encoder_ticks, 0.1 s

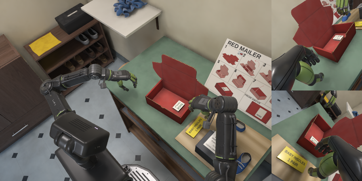R joints 84 33 -56 77 103 -89 -53, 534 -118 123, 15 3 -99, -10 99 1, 56, tips 15 11 124, 21 82 125, 4 82 125, -13 82 122, -27 85 109. L joints 67 86 -49 128 92 -54 21, 416 257 117, 16 -24 -96, -88 41 -25, 32, tips 15 -23 124, 21 -70 125, 4 -70 125, -12 -71 121, -27 -73 109. Torso joints 240. Base. Camera 82 -394 1025, 30 54 -79, 74 -66 -17
3005,2418,1415,2922,3218,1031,1448,56,15,11,124,21,82,125,4,82,125,-13,82,122,-27,85,109,2813,3027,1492,3502,3093,1432,2286,32,15,-23,124,21,-70,125,4,-70,125,-12,-71,121,-27,-73,109,240,0,0,2048

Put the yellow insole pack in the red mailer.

2977,2471,1429,2995,3208,1054,1453,63,15,7,124,21,86,125,4,86,125,-13,87,122,-27,88,110,2813,3027,1492,3501,3093,1432,2285,32,15,-23,125,21,-70,125,4,-70,125,-12,-71,121,-27,-73,109,240,0,0,2048
